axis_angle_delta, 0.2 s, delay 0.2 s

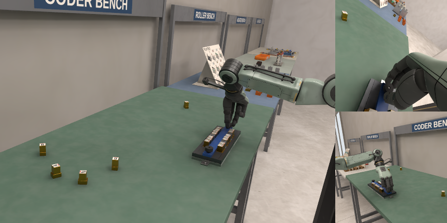R 165 -439 913, 0 0 -100, -94 -35 0, 18, tips 17 37 148, 31 74 150, 8 74 149, -13 52 68. Base. Camera 1103 350 1323, -59 -75 -31, -80 59 9

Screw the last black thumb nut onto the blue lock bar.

position: 0.0 -0.1 0.0; rotation: 0.04 -0.02 -1.00 16.3; gripper: 1.8; thumb: 0.0 0.0 0.0; index: 0.0 0.0 0.0; middle: 0.0 0.0 0.0; ring: 0.0 0.0 0.0
base: 0.0 0.0 0.0
